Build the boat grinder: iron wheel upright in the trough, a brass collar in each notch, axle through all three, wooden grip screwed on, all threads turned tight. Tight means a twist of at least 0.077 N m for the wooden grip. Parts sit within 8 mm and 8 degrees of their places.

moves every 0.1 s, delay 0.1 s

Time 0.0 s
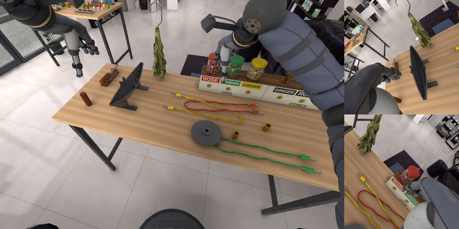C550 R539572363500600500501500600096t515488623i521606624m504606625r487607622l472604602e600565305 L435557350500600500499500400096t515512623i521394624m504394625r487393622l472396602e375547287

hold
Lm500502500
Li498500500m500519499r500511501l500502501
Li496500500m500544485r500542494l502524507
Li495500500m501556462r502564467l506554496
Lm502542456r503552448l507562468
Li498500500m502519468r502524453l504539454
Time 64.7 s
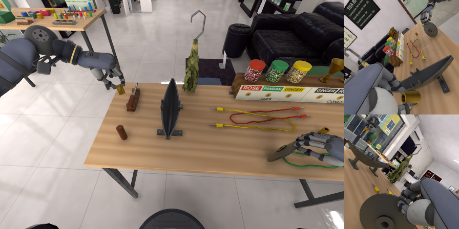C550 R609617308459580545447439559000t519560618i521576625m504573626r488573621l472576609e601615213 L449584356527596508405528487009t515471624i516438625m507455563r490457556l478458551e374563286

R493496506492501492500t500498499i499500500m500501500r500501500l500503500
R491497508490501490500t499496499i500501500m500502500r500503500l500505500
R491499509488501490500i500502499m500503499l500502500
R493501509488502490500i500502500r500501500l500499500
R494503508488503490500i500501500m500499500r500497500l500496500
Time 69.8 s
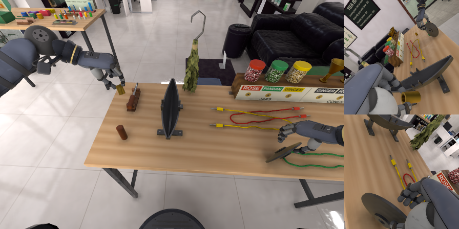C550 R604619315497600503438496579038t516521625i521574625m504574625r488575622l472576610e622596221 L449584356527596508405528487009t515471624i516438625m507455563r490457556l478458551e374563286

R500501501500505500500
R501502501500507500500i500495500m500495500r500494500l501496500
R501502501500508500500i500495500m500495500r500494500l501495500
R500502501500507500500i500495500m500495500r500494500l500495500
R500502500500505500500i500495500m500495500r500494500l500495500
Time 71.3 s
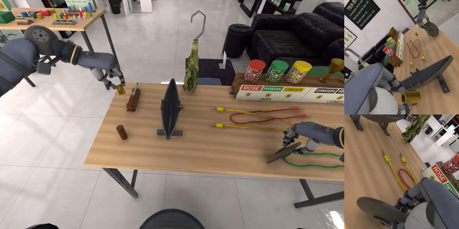C550 R604620315498600504450496586018t515520625i521554626m504553625r488551621l472554610e621598219 L449584356527596508405528487009t515471624i516438625m507455563r490457556l478458551e374563286

Rt504537487i499486492m501494496
Rt505538483i498480489m501491495r501495498
Rt504535484i497478488r501493497
Rt503537483i494476488m500488494l500497499
R499500501499500499500
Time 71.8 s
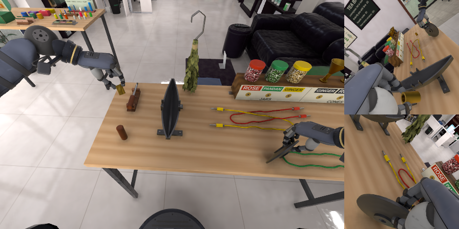C550 R604620316498600504450496586008t516529623i523553625m505552624r488550622l473552610e621597219 L449584356527596508405528487009t515471624i516438625m507455563r490457556l478458551e374563286

R498500502497500498500i497474487
R497500505495500497500l500499500e511487509
R497501506494500497500e513484512
R498501505496501498500
hold
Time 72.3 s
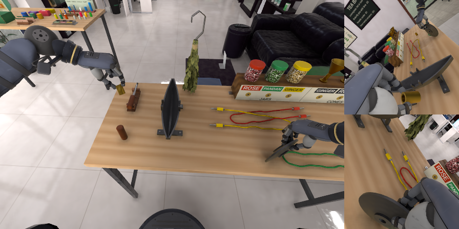C550 R603620317501600498449502586007t516529623i521552625m503551624r488548621l473549609e625593224 L449584356527596508405528487009t515471624i516438625m507455563r490457556l478458551e375563286

R500501499500500499500
hold
hold
R497500498502500497500
R492499494506500492500
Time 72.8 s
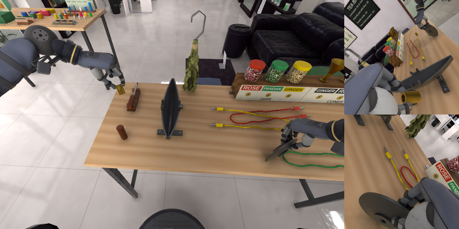C550 R603620318503600496450505586007t516529623i521552625m503551624r488548621l473549609e626591225 L449584356527596508405528487009t515471624i516438625m507455563r490457556l478458551e375563286

R488499490509500488500
R487498489510500486500
R488497491509501488500
R492495494507501491500
R496492497505500495500
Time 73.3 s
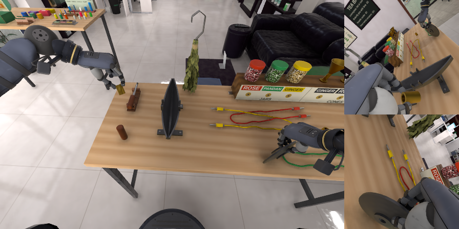C550 R599620314520598508451503587007t516529623i521552626m503551624r488548621l473549609e621596217 L449584356527596508405528487009t515471624i516438625m507455563r490457556l478458551e375563286

R498490499t502537483
R498488499
R498488499
R498488499
Rt501537483i497474485
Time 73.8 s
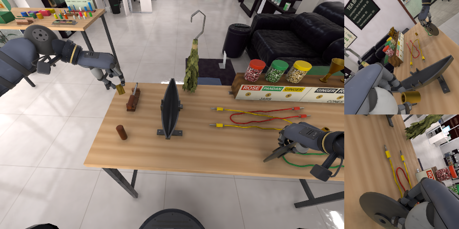C550 R597617313526596514451501587007t516529623i521552626m503550624r488547621l473549609e620596215 L449584356527596507405528487009t515471624i516438625m507455563r490457556l478458551e374563286

hold
hold
hold
hold
R499496499
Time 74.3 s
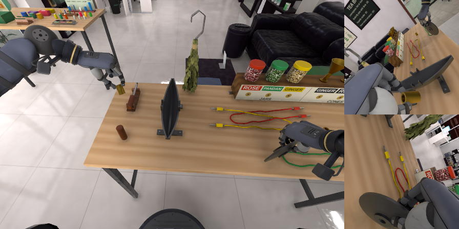C550 R597615313526596514451501587007t516529624i521552625m503550624r488547621l473549609e621596215 L449584356527596507405528487009t515471624i516438625m507455563r490457556l478458551e374563286

hold
Rt500537483
hold
hold
R498494499 L501502501497496499500
R498491499 L503504502493492497500
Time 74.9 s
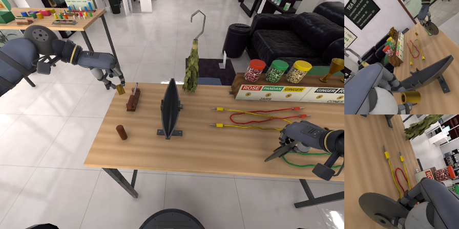C550 R597615313526596514451501587007t516529623i521552625m503550624r488548621l473549609e621596215 L449584356527596507405528487009t515471624i516438625m507455563r490457556l478458551e374563286

R497486500 L505507503490490496500
R496483501500499499500 L507508504488488495500
R492480503500497499500 L507508505488486495500
R488480506500496500500 L506508505488486495500
R481481510500493501500 L506508505488486495500
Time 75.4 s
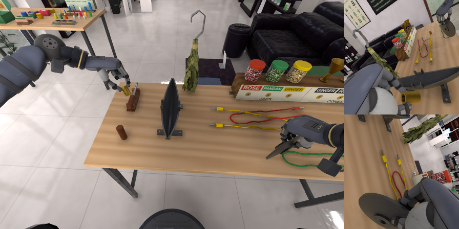C550 R595609314526595514449501586007t516529623i521552625m503550624r488548621l473549609e623593219 L452588358534594496412530463009t515471624i516438625m507455563r490457556l478458551e375564286

R475483514500490502500t499537484i497474485m502489494 L507509505488486494500
R469484519501488502500 L507509505488487494500
R466486520501487502500 L506508504488487495500
R473489515501490501500 L504506503491490496500
R482492509501493501500 L502504501494494498500
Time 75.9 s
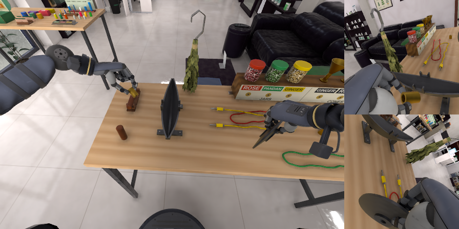C550 R580602323520596520433499574007t515528624i521552625m504550624r488548621l473549609e632579233 L457593360546587484429525434009t515471624i516438625m507455563r490457556l478458551e376566286

R487493507501495501500 L502502500496496498500e500497501
R487493506501495501500 L502501500497496498500
R488493506500496501500e505474511 L502502501497495499500
R487492507500495501500e501496513 L502503501496495499500
R481491512501493501500e492531526 L503504502493493497500
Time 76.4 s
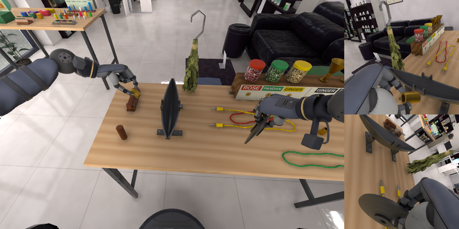C550 R573600327517596521426498568008t515528624i521551625m504550624r488548621l473549609e636563241 L459594361550584481436522426009t515471624i516438625m507455563r490457556l478458551e376566287

R472489517501489502500 L505506502490490496500
R466487521501487502500 L506508503489488495500
R463485523502486501500 L506509504488487495500
R462484522502485501500 L506509504488487495500
R462484521501485502500 L506508503488487495500
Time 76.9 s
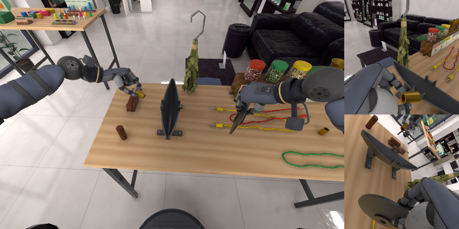C550 R557596338509596526414494550007t515528624i521551625m504550624r488548621l473549609e627582261 L462598363561576477454511412009t515471624i516438625m507455563r490457556l478458551e376566287

R463485522501486502500 L507508503488486495500
R464486522502486502500 L508509503488486495500
R464486522502485502500 L507509503488486495500
R463486522501485502500 L507508503487487495500
R462485522501486503500 L507508503487487495500
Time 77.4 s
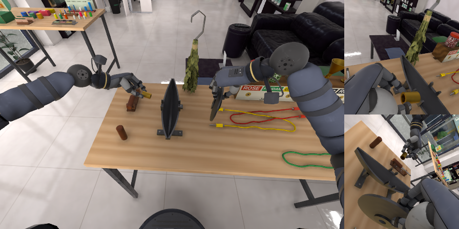C550 R537591351498596528403491524007t515528624i521551625m504550624r488548621l473549609e611588285 L467603366574564478478492403009t515471624i516438625m507455563r490457556l478458551e377566288

R463486521501486502500 L507508503488486495500
R463487520502487502500 L506507502490488495500
R462487518502488502500 L504505500492491496500
R463489514501491502500 L502503500495495498500
R465491509501494501500 L501500499
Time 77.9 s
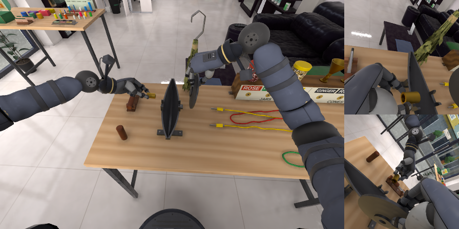C550 R516586362487595528401487500008t515528624i521551625m504550624r488548621l473549609e593585302 L470607367583554483496475403009t515471624i516438625m507455563r490457556l478458551e378566290

R469494504501497500500
R473494501
R478495500
R482495500500500501500
R487496499
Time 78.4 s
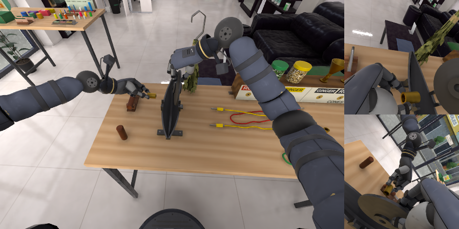C550 R501585365486595527401487496007t515528624i521551625m504550624r488548621l473549609e580583309 L471607368583554483497474404009t515471624i516438625m507455563r490457556l478458551e379566290

R491497498
R496496498
R499496498501500500500
hold
hold
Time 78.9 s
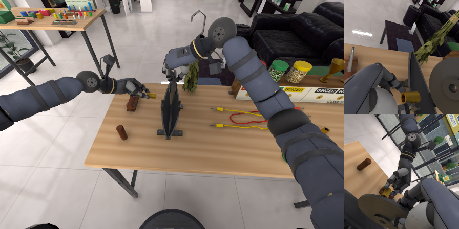C550 R498585365485595527401486496007t515528624i521551625m504550624r488548621l473549609e577582310 L471607368583554483497474404009t515471624i516438625m507455563r490457556l478458551e379566290

hold
hold
R501495498
L500498498
hold
R501496498 L500498498
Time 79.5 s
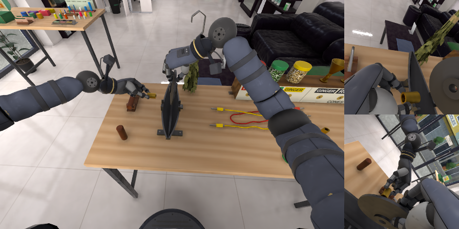C550 R498585365485595527401486496007t515528624i521551625m504550624r488548621l473549609e578583310 L471607367583554483497474404009t515471624i516438625m507455563r490457556l478458551e379566290

hold
hold
R502501498499502500500
R503508498499505501500
R502516498
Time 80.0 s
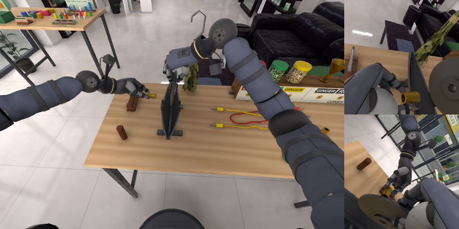C550 R499586365486595527401486498008t515528624i521551625m504550624r488548621l473549609e578583310 L471606367583554483497474404009t515471624i516438625m507455563r490457556l478458551e379565290

R501521499m502488493
R500525499
R500525498t500538483m502487492
R500523498500500500500m503486491r501496498
R500520498
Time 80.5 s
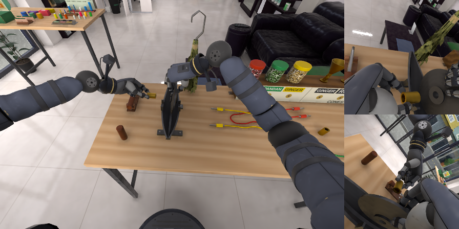C550 R499600365486595527401485500007t515528624i521551625m504550624r488548621l473549609e580591305 L471607367583554483497474404009t515471624i516438625m507455563r490457556l478458551e379565290

R500514498m500490494
R500509498
R500505498
R500503498m502487492r500496498
hold
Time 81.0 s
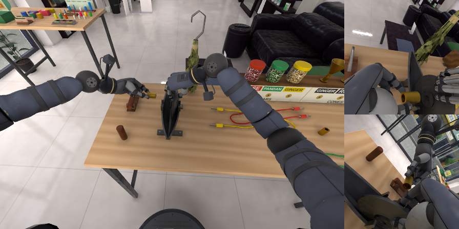C550 R499608365486595527401485500007t514528624i521551625m502550624r488548621l473549609e580595303 L471606367583554483497474404009t515471624i516438625m507455563r490457556l478458551e379565290

hold
Rm500490494
Rm499492495r501495498
R501499499t499530489i498481490m498493496r501496498
R501500499t500511498i499494498m498497499r500499499
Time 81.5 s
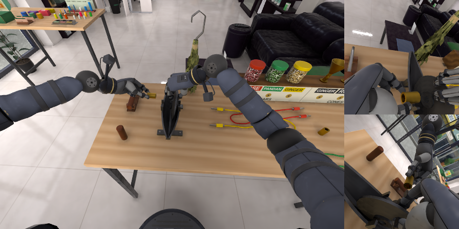C550 R499609365486595527401485500008t514528624i521551625m507550624r487549622l473549609e580595302 L471606367583554483497474404009t515471624i516438625m507455563r490457556l478458551e379565290

R502500498t500499500i500501500m500501500r500501500l500501500
R502500498t500498500i500502500m501502500r500502500l500503500
R502501499t500498499i500503500m501503500r500504500l500504500
R502501499t500497499i500504500m501504500r500505500l500505500
R502501499t501493499i500516500m500514500r500516501l500519500
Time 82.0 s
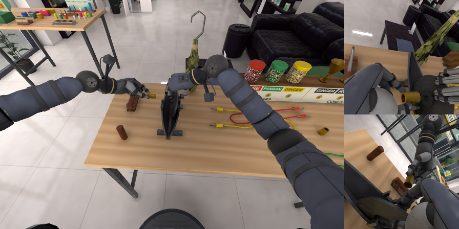C550 R499609365486595527401485500015t514523624i521553625m507553624r487551621l473552609e581595302 L471606367583554483497474403009t515471624i516438625m507455563r490457556l478458551e378566290

R502501499t501487499i500521500m499517500r500525501l499524501
R502500500t501491500i500519500r500521500l500518501
R502499500t500498501m498512501l501511500
R502497500t500504501l501505499
R502494499
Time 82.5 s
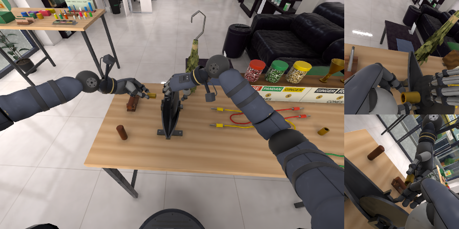C550 R501609365486595527401485500046t515514624i521576625m505573625r487576622l472576610e581596302 L471606367583554483497474403009t515471624i516438625m507455563r490457556l478458551e379566290

R502488499m499502500 L503502499e501497502
R505476499 L518513498500499497500e508502509
R509466500 L532524498500498495500e514511513
R516465500 L528528498499499496500
R524470499 L514522499500499498500
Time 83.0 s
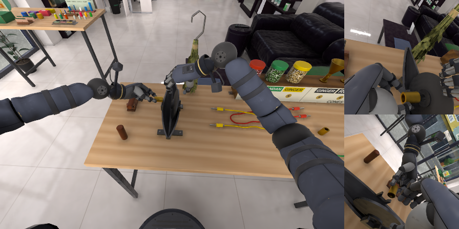C550 R504597365486595527401485500044t515517624i521576625m504576625r487577622l473579609e583591304 L480613367585550484497474404009t515471624i516438625m507455563r490457556l478458551e382567294

R532479498 L504513500
R534486497 L501506499
R523494497
R509498499
hold
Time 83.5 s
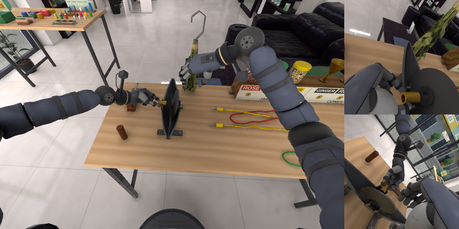C550 R517589364486595527401485500044t515517624i521576625m504576625r487577622l473579609e591587303 L481618367586549485497474403009t515471624i516438625m507455563r490457556l478458551e384571295

hold
hold
R501500500
R501501501 L501500501
R502501502
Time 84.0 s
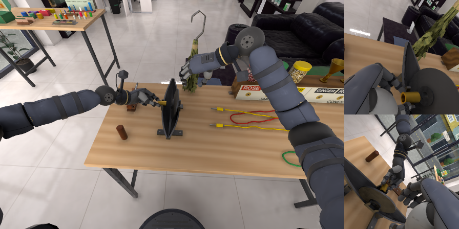C550 R517589364486595527401485500044t515517624i521576625m504576625r487577622l473579609e591587303 L481618367586549484497474403009t515471624i516438625m507455563r490457556l478458551e384571295

R501501501
L502500500
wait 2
L502501501t501490497i501510497
L502502501t500499500i500501500
Lt500501500i500499500
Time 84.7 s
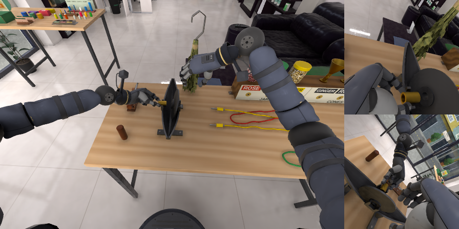C550 R518590365486595527401485500044t515517624i521576625m504576625r487577622l473579609e591587303 L482618367586549484497474403010t515471624i515438625m507455563r490457556l478458551e385571295

L501502500t500502500i500497500
L497500500t500503500i500497500
L492496500t500507500i500492500m500500502r500501502l500501501
L485487501500500500500m500502504r500503503l501502504
L479480501t500503500m500502508r500502506l501503504
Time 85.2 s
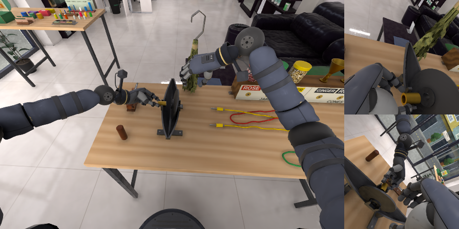C550 R517590365486595527401485500044t515517624i521576625m504576625r487577622l473579609e591587303 L480618367586549484497474403016t515475624i515433626m507455563r490457556l478458551e383571294

L477477501m500501507r500500504l501501505
L479478500m500500506r500500503
L487485500m500499504r500500502l500500502
Lm500500502r500500502l500500502
Lm500500501r500500502
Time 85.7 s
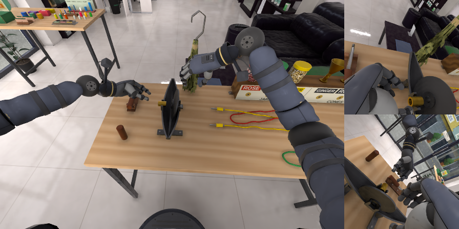C550 R518590365486595527401485500044t515517624i521576625m504576625r487577622l473579609e591587303 L470608368586549484497474403021t515479624i515428626m507457573r490459562l478460557e378568289

Lr500500502l501500502
Lr500500502
hold
L500500500
L499501500r500501501
hold
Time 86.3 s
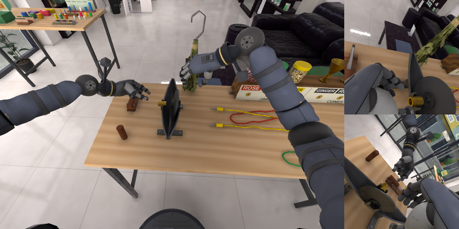C550 R518590365486595527401485500044t515517624i521576625m504576625r487577622l473579609e591587303 L470608368586549484497474404021t515478624i515428626m507457574r490459566l479461559e378568289

hold
L500499500
hold
Ri500502500
Rt500493501i499509502m500491497r501494498l500499500
Rt500483501i497519501m501475479r501478487l502484497
Rt500475500i495524499m502469459r502466467l506465482
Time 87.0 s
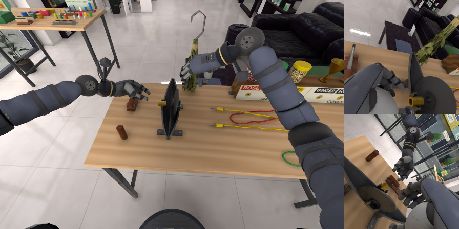C550 R518590365486595527401485500046t515516625i521579626m504574625r487576621l473579609e591587303 L470608368586549484497474404021t515478624i515428626m507457574r490460566l479461559e378568289

Rt500477498i495520497m501480460r502471453l506462460
Rm501492474r502485462l503477456
Rm501499488r501497481l501494472
Rm500499494l500502488
Rm500500496r500500498l500501497
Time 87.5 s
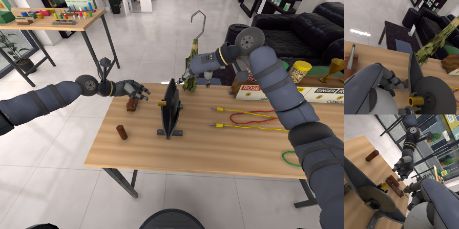C550 R518590365486595527401485500071t515488623i515604624m506544578r490540571l478538564e591587303 L470608368586549484497474404021t515478624i515428626m507457574r490460566l479461559e378568289

Rr500501496l500501497 Lt500501500i500498500m500500501
Lt500508502i501490502m499499512
Rr500500498 Lt500520501i504478501m498485535
Rr500500499 Lt500528499i505473499m499456547
Lt500526497i506480498m500443538
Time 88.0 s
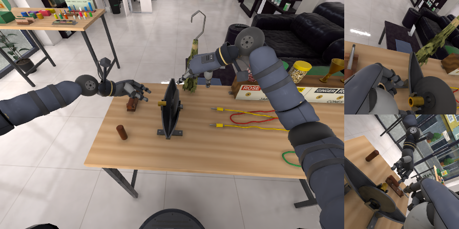C550 R518590365486595527401485500072t515488623i515604624m506544575r490540567l478539559e591587303 L470608368586549484497474404044t515491626i517412627m505452598r490460566l479461559e378568289

Li505487498m502457518
Lm501476502
Lm501489499
hold
hold
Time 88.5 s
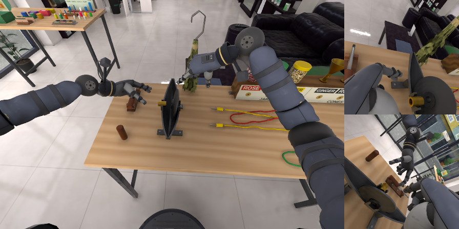C550 R518590365486595527401485500072t515487623i515604624m506544575r490540566l478539559e591587303 L470608368586549484497474404096t515512623i523396625m506397625r490460566l479461559e378568289

hold
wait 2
R513503498500505499500t500508501i500492501 L497501502498496502500t500486501i500508500m500508500
R527506496500510498500t500512501i500488501 L494503505496492505500t500483501i500511500m500512500
R541508494501514497500t500514501i500488501 L493504507494489507500t500484501i500511500m500512500e501481506
R549509493501517496500t500513500 L492505507492487508500t500488500i501511500m500512500
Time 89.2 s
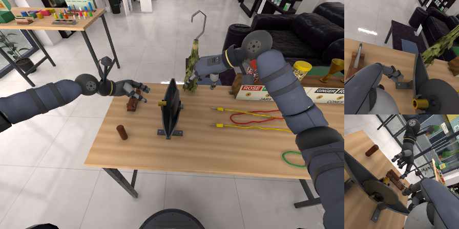C550 R525591364490595528401487510057t515497624i515594627m506544575r490540566l478539559e596587299 L468609369585552489506470405079t515499624i523406625m506403625r490460566l479461559e378566289

R552511493501518496500t500512500i500492499 L490505509492486509500t500493500i501505500m500512500
R551511493501518496500t500506500i500497499 L489506510492485509500i500505500m500505500
R550511493501518496500t500504500i500497499 L488506510492485509500i500504500m500505500
R550511493501518496500t500502500i500499500 L489505510492485509500t500494500m500502500r500500499
R551511493501518496500t500508500i500492500m500500498r500500498l501500499 L490505510492485509500t500499500
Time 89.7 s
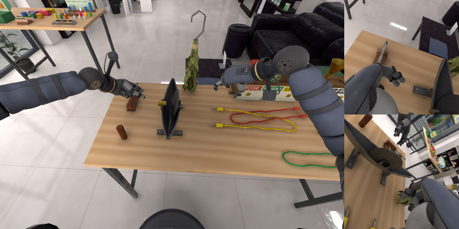C550 R553597360507595531410493542041t515509624i515586625m506544575r490540566l478539559e613588283 L462612375577564501535460416060t515490624i524415625m506415625r490460566l479461559e380558293

R551511493500518495500t500503500i500495500m500500499r500500499l501500500 L490506509492485509500t500501500
R551511494500518495500t500509500i500489500m500500498r500500498l500500499 L490505509492486509500
R550511494501518496500t500497500i500502500m500500501r500500501l500500501 L490506510491486509500
R551511494501518496500t500496500 L490506510491485509500e518490516
R551511494501518495500 L490506510492485509500
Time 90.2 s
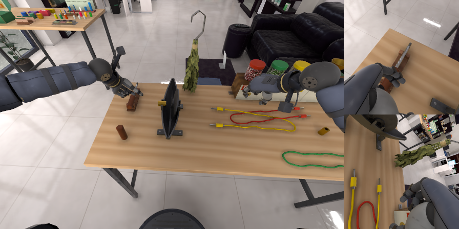C550 R582603357524593527428499570032t515515624i515579625m506544573r490540566l479539559e625583265 L456616381563577509563456436058t515490624i524416626m506416625r490460566l479461559e386555300

R551511494501519495500 L490505510492486510500
R551511494501519496500 L490506510492486510500
R551510494501518496500 L491506510492485509500
R551511494501518496500 L491507510492485509500
R551511494501518495500 L491506510492486509500
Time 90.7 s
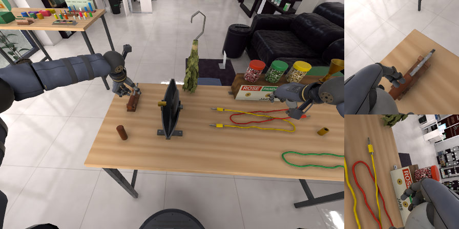C550 R607609354538591518453502588037t515511624i515583625m506544574r490540566l479539560e632575252 L450620386548587512582460460058t515490624i524416626m506416625r490460566l479461559e397553308

R552512494501518495500 L490506511492486509500
R551511494501518496500 L490508511492485509500
R551511495501518496500 L491509511492486509500
R551511495501519495500 L493512507494490506500
R552512494500519495500 L496514504497494504500
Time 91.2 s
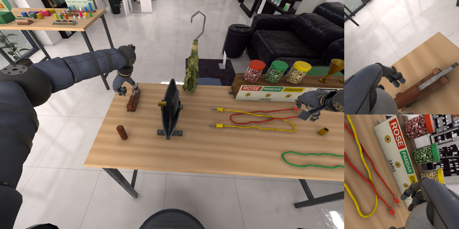C550 R638615350549587504489502599037t515511624i515583625m506544574r490540566l479539560e634569246 L444625392529595508596472491058t515490624i524416626m506416625r490460566l479461559e414554316

R551511494500518496500 L498510502
R551511494501518496500
R551512495501518495500
R548515495501517495500
R532519497501511497500
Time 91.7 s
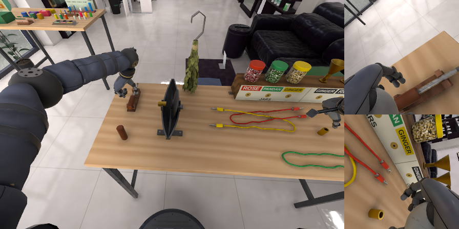C550 R666622346554583487523501597038t515511624i515583625m506544574r490540566l479539560e633575249 L443628392526596507596474495058t515490624i524416626m506416625r490460566l479461559e418557318

R514520499500505498500
R503512500
hold
hold
hold
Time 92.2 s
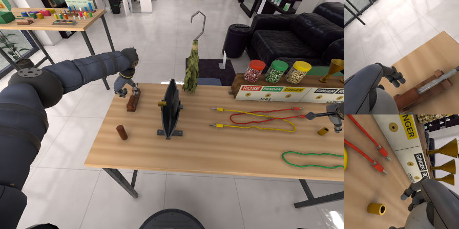C550 R673628345555582483530500595038t515511624i515583625m506544574r490540566l479539560e630580251 L443628392526596507596474495058t515490624i524416626m506416625r490460566l479461559e418557318

hold
hold
R499500500
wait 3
R499511499t500506500i500495500 L500511499t500494500i500505500m500505500
R498521499 L499521499
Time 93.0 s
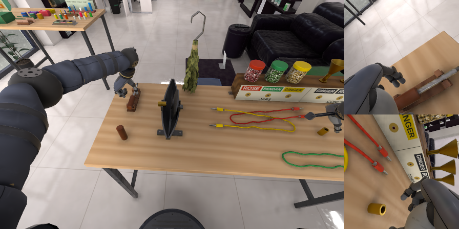C550 R672628345555582483530500595038t515511624i515583625m506544574r490540566l479539560e630580251 L443628392526596507596474495058t515490624i524416626m506416625r490460566l479461559e418557318

R499523500i500495500 L500523500i500505500m500505500e506510501
R500517501t500504500i500495500 L500518501t500496500i500505500m500505500e506505501
R500512500t500503500i500495500 L500512500t500496500i500505500m500505500e503505500
R500507499t500503500 L499507499i500505500m500505500
Rt500504500i500496500 Lt500497500i500506500m500505500
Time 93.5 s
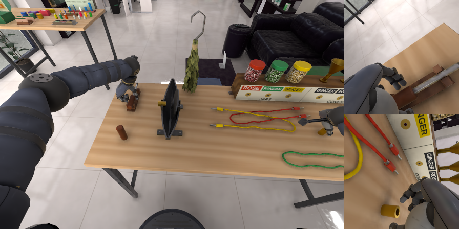C550 R672638345555582483530500595027t515518624i515575625m506544574r490540566l479539560e628585252 L443637392526596507596474495043t515483624i524424626m506424625r490460566l479461559e420561318

Rt500504500i500496500 Lt500497500i500506500m500505500
R500500500t500504500i500496500 L500500500t500497500i500506500m500505500
Rt500504500i500496500 Lt500496500i500506500m500505500
Rt500504500i500496500 Lt500496500i500506500m500505500
Rt500504500i500496500 Lt500496500i500501500m500505500
